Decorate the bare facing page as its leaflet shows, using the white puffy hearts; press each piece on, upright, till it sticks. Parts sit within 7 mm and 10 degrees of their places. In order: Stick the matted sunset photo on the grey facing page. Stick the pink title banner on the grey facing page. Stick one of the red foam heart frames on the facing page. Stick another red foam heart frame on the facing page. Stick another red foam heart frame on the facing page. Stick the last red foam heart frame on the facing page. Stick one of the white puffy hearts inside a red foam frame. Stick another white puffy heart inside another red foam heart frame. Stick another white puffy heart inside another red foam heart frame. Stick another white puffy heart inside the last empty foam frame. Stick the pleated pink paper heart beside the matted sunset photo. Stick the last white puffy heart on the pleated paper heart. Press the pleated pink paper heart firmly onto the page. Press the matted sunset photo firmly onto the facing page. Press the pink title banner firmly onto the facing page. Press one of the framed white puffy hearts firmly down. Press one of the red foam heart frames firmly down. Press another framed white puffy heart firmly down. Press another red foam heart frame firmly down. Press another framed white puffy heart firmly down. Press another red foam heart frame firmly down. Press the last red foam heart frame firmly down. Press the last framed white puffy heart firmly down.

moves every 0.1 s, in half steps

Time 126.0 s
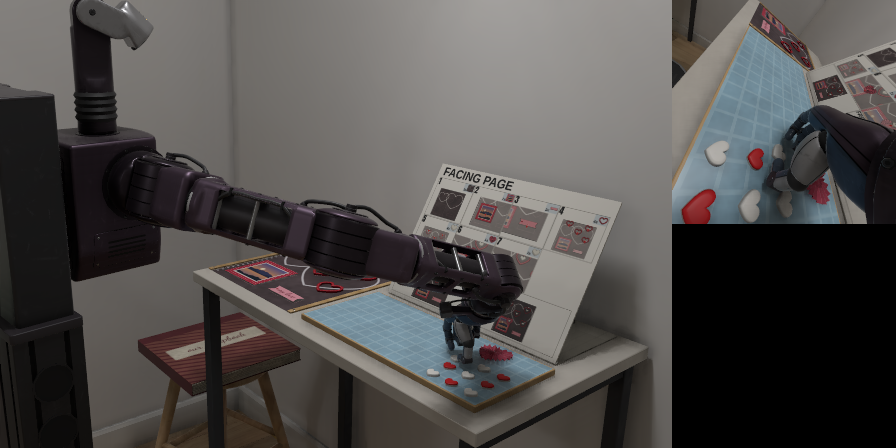C516 R548637526499600502478497597018t514518591i514561592m506537563r492534556l482533550e497573481

R499512501
R499508501
R499504501499500499500
hold
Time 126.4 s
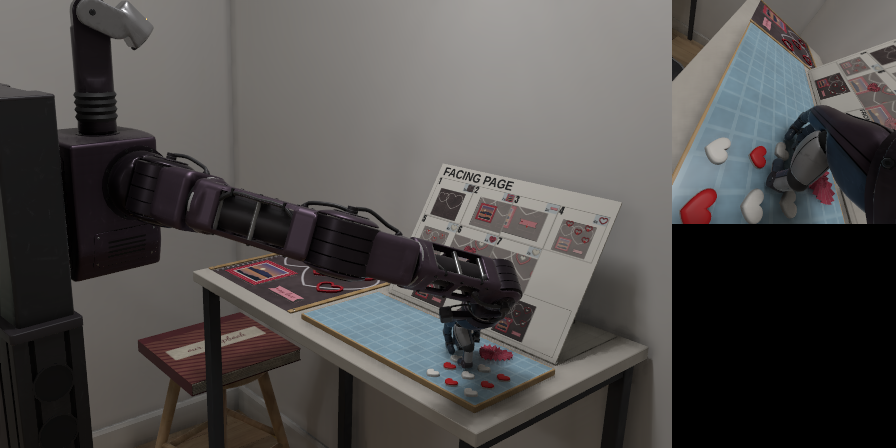C516 R548638526500600502478498597018t514518591i514560592m506537563r492534556l482533550e497573481

hold
Rt500505500i500495500
hold
hold
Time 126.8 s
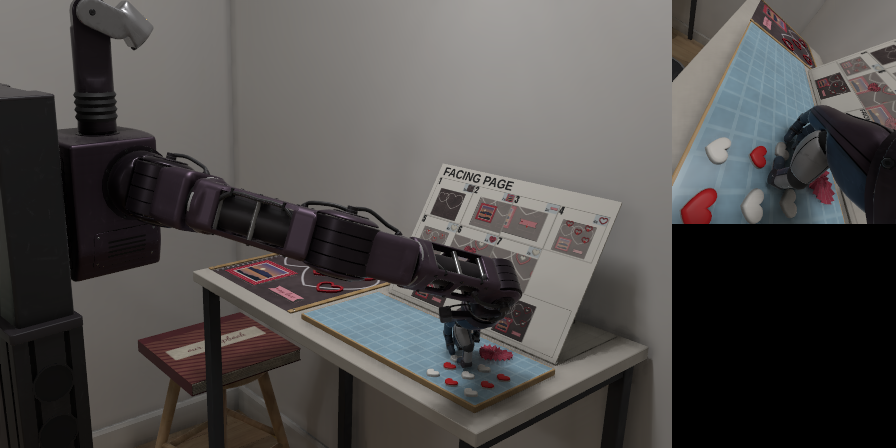C516 R548638526500600502478498597012t514522591i514557592m506537563r492534556l482533550e497573481

Rt501502500i501495500
Ri501495500
Rt501501500i501495500
Rt500501500i500499500
Rt500501499i500498499m500500499r500500499l500500499
R497500500m500500497r500500498l500500498
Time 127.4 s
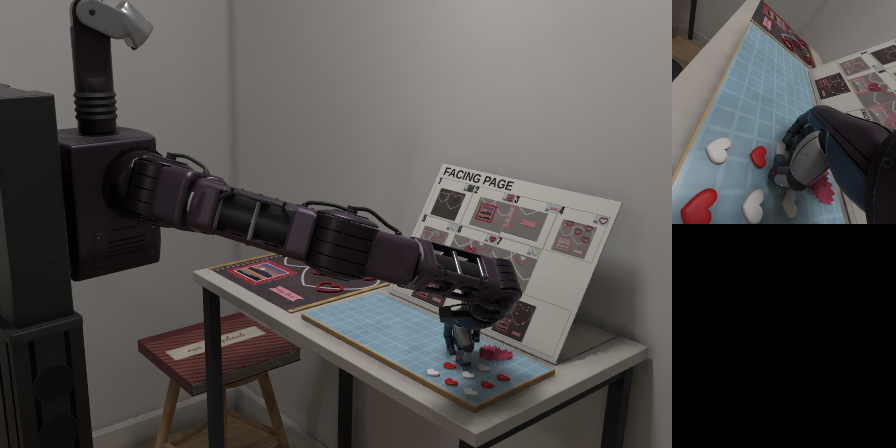C516 R548638526500600502478498597009t514523590i515553592m506537562r492534555l482533550e497573481

Rt500502499i500496499r500500497
Rm500500497l500500498
Rm500500497r500500498
Rl500501498
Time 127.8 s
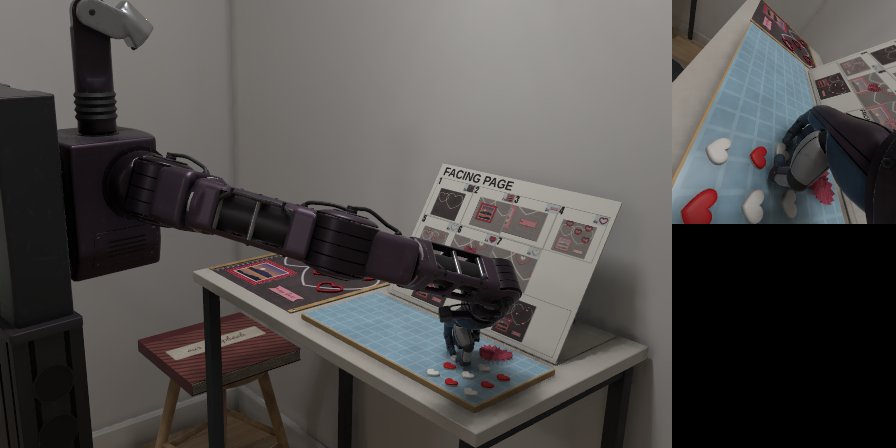C516 R548638526500600502478498597008t514524591i515552592m506537558r492534552l482533547e497573481

Rr500501499
R497498500
R497494500
R499490501
R499484501
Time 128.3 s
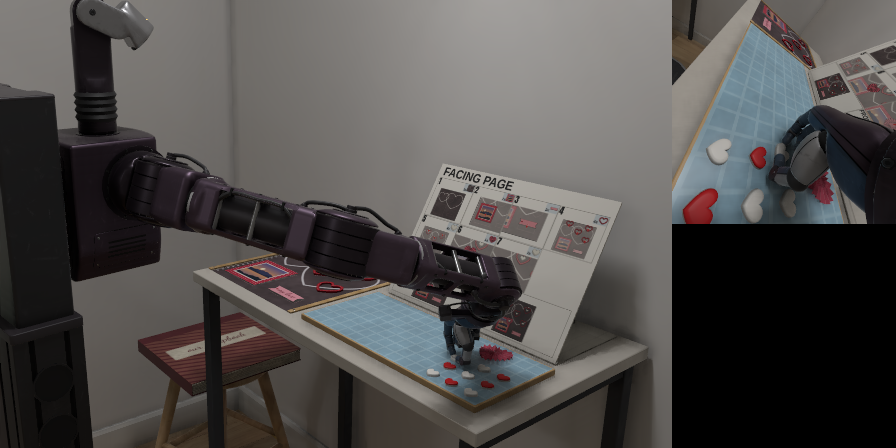C516 R548638526500600502478498597008t514524591i515552592m506537558r492535552l482534546e497573481

R499480501
R499478501
R499484501
R497492500
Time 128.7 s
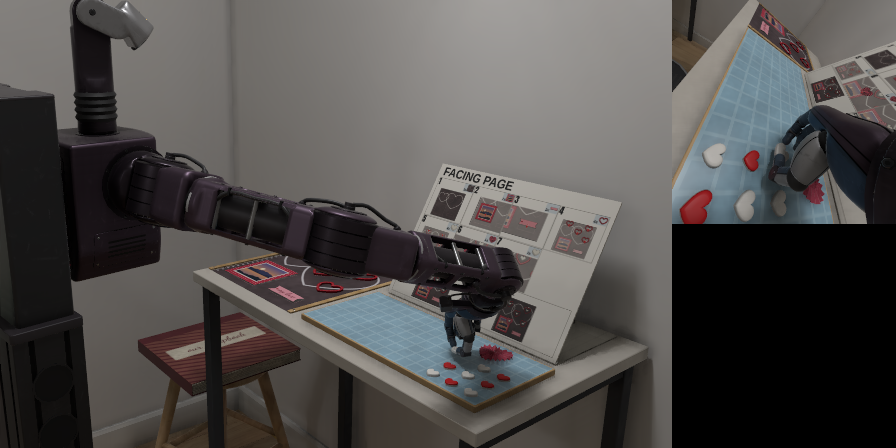C516 R548634526500600502478498597008t514524591i515552592m506537558r492535552l482534546e497572480

hold
hold
R490498513500502500500
R482496527500504500500
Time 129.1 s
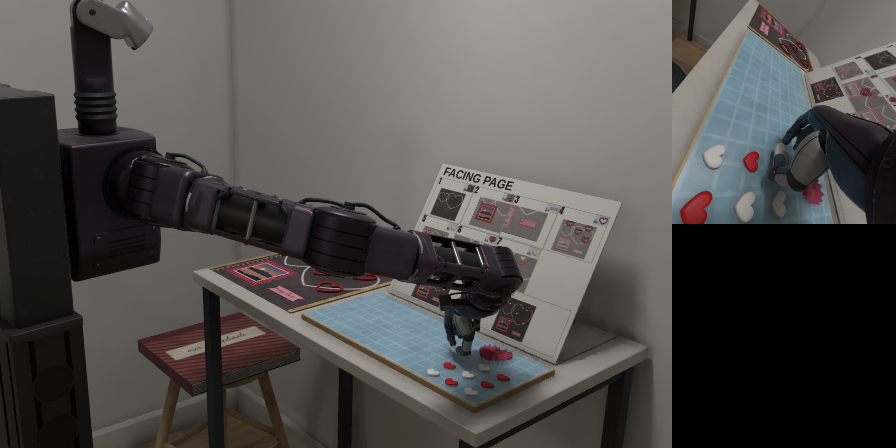C516 R547634527500600502478498598008t514524591i515552592m506537558r492535552l482534546e497572479

R474494542500506500500
R467494552500508500500
R459494563500510500500
R454496572500510500500t500502499i500497499r499500499
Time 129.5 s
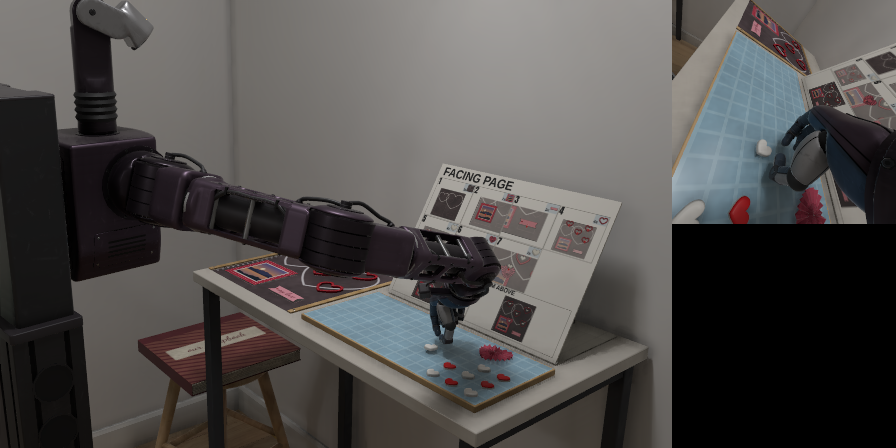C516 R542633535500600502483498598006t514525590i515550591m506537558r492535552l482534546e496571478

R450496576501510499500t500502500e504494504
R448496578503512500500t500504501i500496501m499500505r500499504l500499504e507494510
R451496578501512501500t500504501e507494513
R450498579500512500500t500504501i500496501
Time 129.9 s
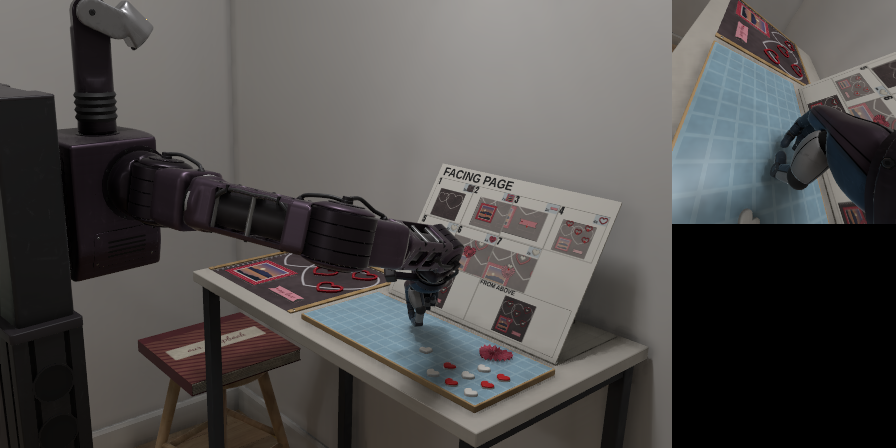C516 R531632553500600502492498600001t515528590i515546592m505537561r492534554l482533549e497569479

R450498579500510500500t500504500i501496499
R459498563500508500500t500504500
R477498533t500504499
Rt500504500
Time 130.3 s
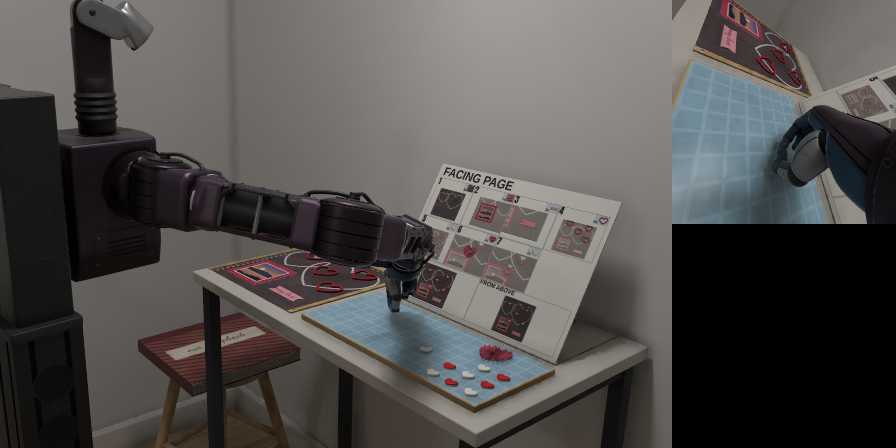C516 R524632565500600501497499600000t515532591i516543591m505537562r492534555l482533550e499570484

Rt500504500i500499500
Rt500501499
R503498491500508500500t500498499i499501500
R509496479500518500500t500492500i499508500
